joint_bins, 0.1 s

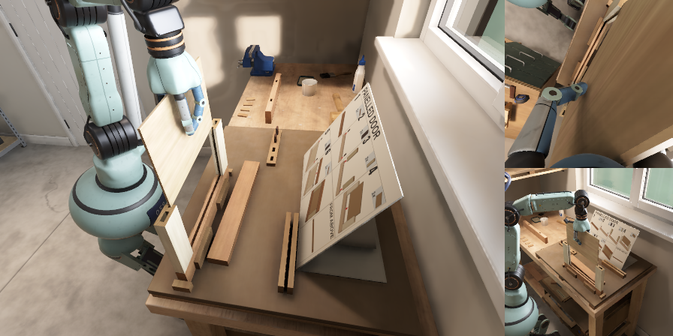R joints 35 -5 84 8 93 -32, 321 -182 335, 0 3 -100, 100 -2 0, 0, tips 0 -10 146, 6 5 144, -3 5 146. Torso joints 199. Base. Camera 552 -620 628, -18 74 -65, 98 19 -5

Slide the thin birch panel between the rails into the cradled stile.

127 127 129 127 126 129 78 128 128 128 128 128 128 128 128 128 128 128 128 128
